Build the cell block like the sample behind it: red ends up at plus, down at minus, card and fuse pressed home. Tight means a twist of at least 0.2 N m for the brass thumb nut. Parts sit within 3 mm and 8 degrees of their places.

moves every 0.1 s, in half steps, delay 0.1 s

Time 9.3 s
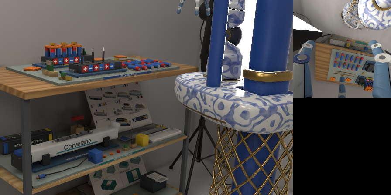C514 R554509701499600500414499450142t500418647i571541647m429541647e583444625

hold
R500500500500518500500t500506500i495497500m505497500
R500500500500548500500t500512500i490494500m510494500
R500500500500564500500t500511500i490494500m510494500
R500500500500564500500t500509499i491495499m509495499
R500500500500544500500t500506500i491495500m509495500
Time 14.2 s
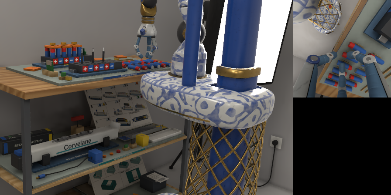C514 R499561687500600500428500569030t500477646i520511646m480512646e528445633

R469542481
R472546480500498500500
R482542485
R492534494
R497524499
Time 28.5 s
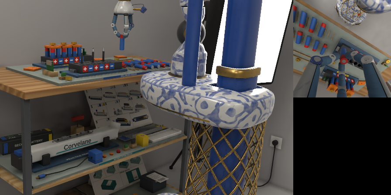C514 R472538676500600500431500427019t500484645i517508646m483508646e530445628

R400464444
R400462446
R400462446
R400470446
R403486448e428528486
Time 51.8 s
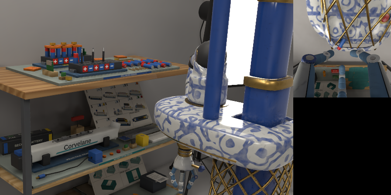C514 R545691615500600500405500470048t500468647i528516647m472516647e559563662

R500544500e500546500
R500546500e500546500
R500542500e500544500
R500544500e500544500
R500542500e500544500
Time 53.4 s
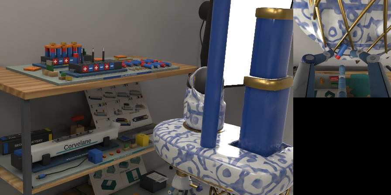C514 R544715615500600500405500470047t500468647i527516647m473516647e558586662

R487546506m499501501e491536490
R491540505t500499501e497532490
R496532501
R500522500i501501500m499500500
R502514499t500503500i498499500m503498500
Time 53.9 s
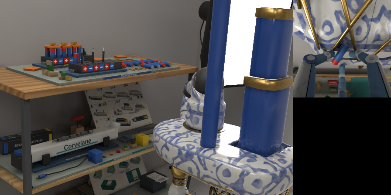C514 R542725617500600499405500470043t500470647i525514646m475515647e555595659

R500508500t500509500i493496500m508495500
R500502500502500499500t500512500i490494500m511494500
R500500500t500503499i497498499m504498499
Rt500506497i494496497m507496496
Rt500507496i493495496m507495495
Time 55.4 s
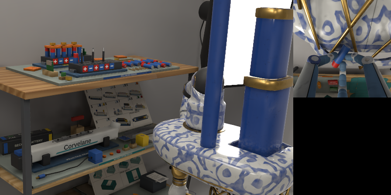C514 R542725617500600500405501470020t500479646i513510644m487510644e555594660

hold
hold
hold
R500496500
R500488500e510490499
R500476500e510478499
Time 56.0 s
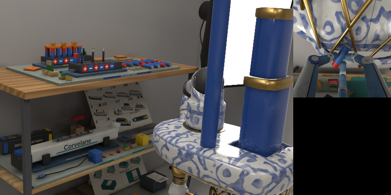C514 R542724617500600500405501470020t500479646i513510644m487510644e555593660

R500464500e502464499
R500452500e498454501
R500444500e499446503
R500446500e499448503
R500454500e501454502
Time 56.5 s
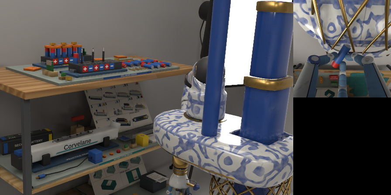C514 R542713617500600500405500470020t500479646i513510644m487510644e556583660

R500460500e500460500
R500460500e500460500
R500458500e500458500
R500458500e500458500
R500460500e500458500
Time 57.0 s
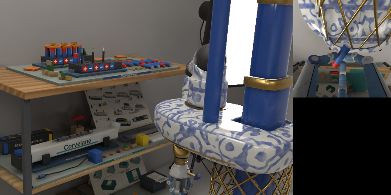C514 R542702617500600500405501470020t500479646i513510644m487510644e556571660

R500458500e500458500
R500456500e500456500
R500454500e500454500
R500456500e500456500
R500462500e500462500
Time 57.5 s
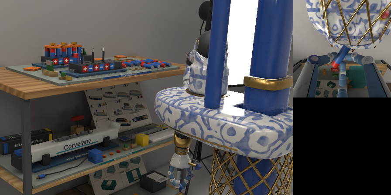C514 R542689617500600500405501470020t500479646i513510644m487510644e556560660

R500474500e501472497
R500486500e501484497
Re499496498
hold
hold
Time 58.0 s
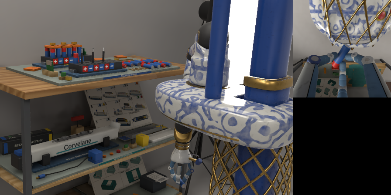C514 R542684617500600500405501470020t500479646i513510644m487510644e556554660

hold
R494470515
R488442529
R483418539
R479404545e484388516
R478398549
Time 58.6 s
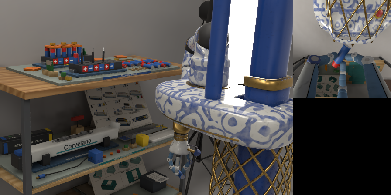C514 R540674622500600501405500470020t500479646i513510644m488510644e553542663

R478396549500502500500
R477394545500506500500e479368486
R478392543500512500500
R480392540500518500500
R479392538500522500500
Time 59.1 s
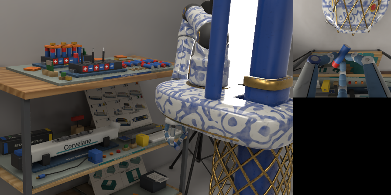C514 R534646634500600501403500474020t500479646i513510644m488510644e548507661

R482390535498528501500
R485390532498534501500
R484388528499538498500
R481388525500542500500
R477386526501546502500
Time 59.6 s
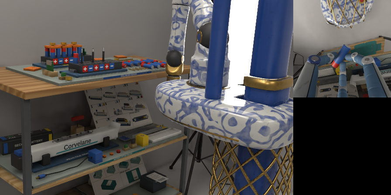C514 R530617643501600500400501501020t500479646i513510644m488510644e535473640

R478386528500548500500
R477386526499552498500
R480388528499558498500
R481388527499562498500
R480388530499566498500
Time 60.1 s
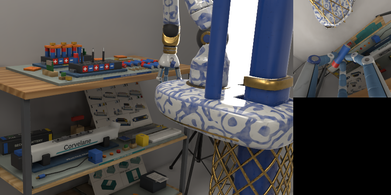C514 R524587650499600500411499545020t500479646i513510644m488510644e520456605

R478392530499568498500e507482439
R477400533501570497500e499490452
R472412537501572497500e485500467
R469428540500572500500e467512483
R464446545500572500500
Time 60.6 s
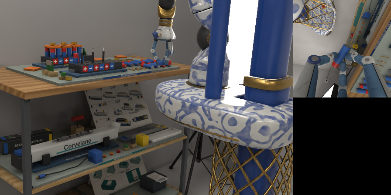C514 R517560657500600500454500589020t500479646i513510644m488510644e522451590

R457462550502572499500
R453478555502570499500
R451488556500570500500
R450494558500570500500
R450498558503570501500e443558538
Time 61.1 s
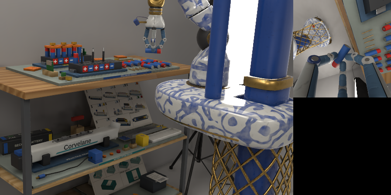C514 R506551670500600500518500598020t500479646i513510644m488510644e507461594

R447508557503564501500
R447520557503556501500
R454534551503540501500
R461544542501522502500
R470546531501508502500
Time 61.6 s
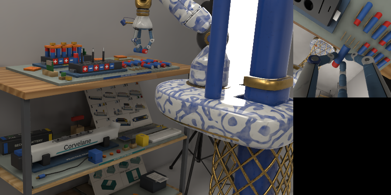C514 R493553684500600500564500577020t500479646i513510644m488510644e494476605

R478540522
R489524512503500501500
hold
hold
hold
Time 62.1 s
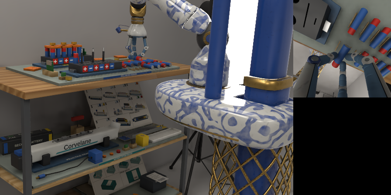C514 R487563690500600500569500573020t500479646i513510644m488510644e492483610

hold
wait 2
R498516501
R497534499e489520504
R497540499
R498536501
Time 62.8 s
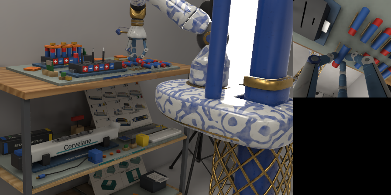C514 R487565690500600500569500573020t500479646i513510644m488510644e491484611

R500528500
R500520500
R500516500
R500514500
R500508500
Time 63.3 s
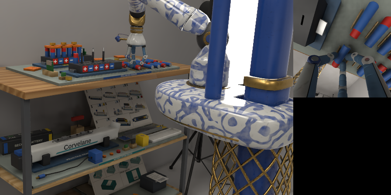C514 R487574690500600501569500573020t500479646i513510644m488510644e489488612

R500502500
hold
hold
Rt500505498i499498499m501497499
Rt500501499i503500501m496500501
Rt500496500i508502502m491502502
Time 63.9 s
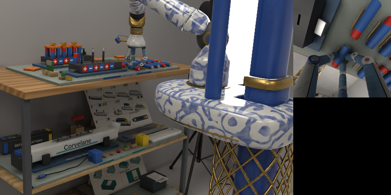C514 R486575690500600501569500573020t500479646i513510644m487510644e489488612

Rt500495501i509503503m490503503
Rt500495501i509503502m491503502
Ri504502501m496502501
R502488499t500499500
R502466499
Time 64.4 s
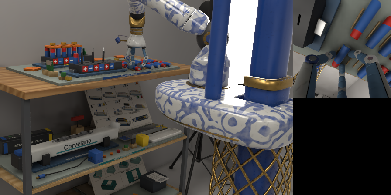C514 R486575690500600501569500573037t500473647i523513647m477513647e489488612

R508450493500488500500t500502499i498499499m502499499
R517446482499466498500t500505499i494497498m506497498
R527448472499448498500t500502500i498499500m502499500e521454474
R532452469500438500500t500501500i498499500m502499500e526450470
R534456468498436501500t500504498i495497498m505497498
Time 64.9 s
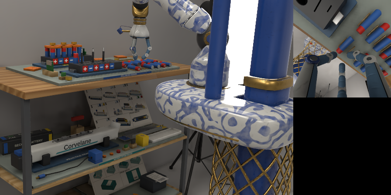C514 R490563686500600501551499586030t500477646i520511646m480511646e493479608

R534456468497436499500t500501500i499499500m501500500
R534456468499436498500t500503499i496498498m504498498
R534456468499436498500t500505498i493496497m507496497
R536456467499434498500t500499501i503502501m497501501e546452472
R536456467499434498500i505503503m495503503e550456471
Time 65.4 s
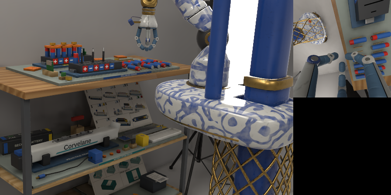C514 R500550677499600501488499599018t500481644i514508643m486508643e504464600

R530462469497442499500t500496502
R524470477497454499500
R515480487499470498500
R506490494499486498500
hold
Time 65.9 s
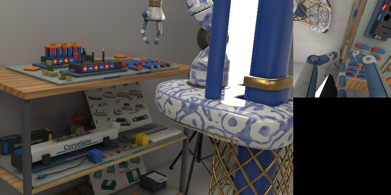C514 R506542671500600501448499585030t500477646i520511647m480511647e516455594

R500500500
hold
B502499500
B508496500
B517493500
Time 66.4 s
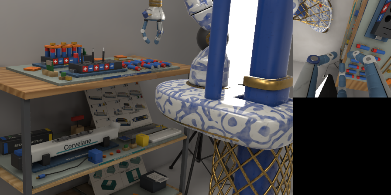C514 R506542671500600501448500585030t500477646i520511647m480511647e517455594

B525489501
B532485501
B537483501
B540482501
B542481501
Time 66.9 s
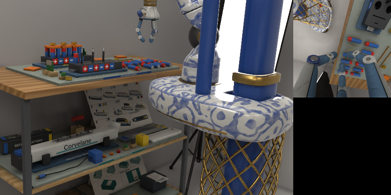C514 R500542687500600501448500585030t500477646i520511647m480511647e511455608

B541481501
B539482501
B534485501
B527488500
B519491500
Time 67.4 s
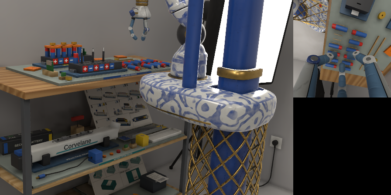C514 R491542706500600500447500585030t500477646i520511647m480511647e502455629

B511495500
hold
hold
hold
hold
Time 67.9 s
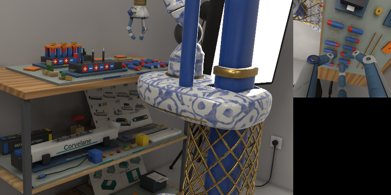C514 R489542712500600501447500585030t500477646i520511647m480512647e500455635

hold
hold
R507516483500494500500
R515536463500488500500
R523554442500482500500
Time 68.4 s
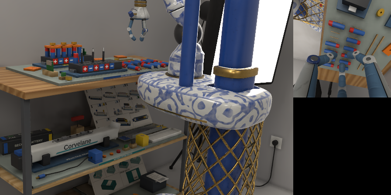C514 R490545709500600501445500583030t500477646i520511647m480512647e501454634

R528566430500478500500
R528570426498478501500
R526564431498478501500
R519548448500482500500
R514532466500488500500e506498492
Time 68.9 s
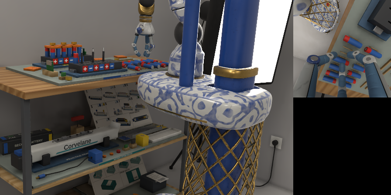C514 R497562692500600500430500571030t500477646i520511647m480512647e510449629

R507516483e497500497
Re497500499
hold
hold
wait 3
R490512489
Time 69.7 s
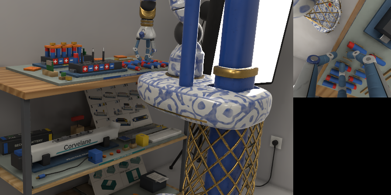C514 R498565689500600500427500569030t500477646i520511647m480512647e511449628

R480524477
R474530473500502500500
R475532475
R484532482
R493528492
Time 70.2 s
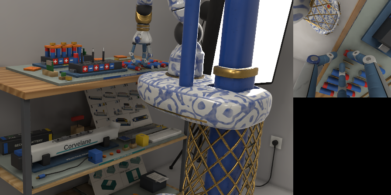C514 R494571683500600500428500570030t500477646i520511647m480512647e506451627

R499520498
R500512500t500502500i497498500m503498500
R498506501t500505500i495497500m505497500
R498502501499500498500
R499500503t500505500i496498500m502499500
